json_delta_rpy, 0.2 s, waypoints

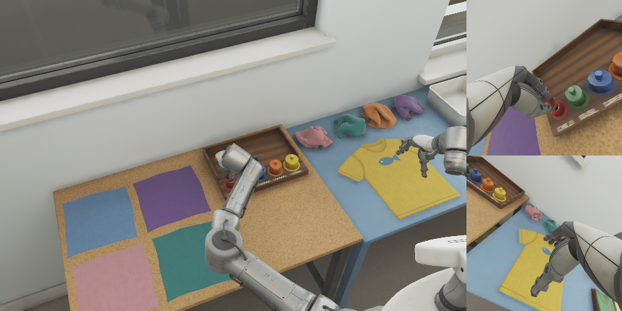R 549 -330 207, 0 0 -100, 100 0 0, 104, tips 9 -10 133, 25 112 135, 7 113 135, -11 113 131. L 841 247 97, 0 -1 -100, -100 0 0, 4, tips 17 -41 134, 26 -63 135, 7 -58 135, -11 -47 60. Base. Camera -161 619 1338, 64 -25 -73, -38 -93 -2

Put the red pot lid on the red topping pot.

{"right": {"position": {"x": 0.1, "y": -0.2, "z": -0.1}, "rotation": {"roll": 0.0, "pitch": -0.1, "yaw": 0.0}}, "left": {"position": {"x": -0.8, "y": -1.9, "z": -10.0}, "rotation": {"roll": 0.4, "pitch": -0.2, "yaw": -0.1}, "grip": 0.00, "thumb": {"thumb_x": -2.0, "thumb_y": -8.0, "thumb_z": -3.0}, "index": {"index_x": -2.0, "index_y": 6.0, "index_z": -2.0}, "middle": {"middle_x": 0.0, "middle_y": 2.0, "middle_z": -1.0}, "ring": {"ring_x": 0.0, "ring_y": -0.1, "ring_z": 0.0}}, "base": {"forward": 0.3, "left": 0.1, "turn_left": -0.1}}
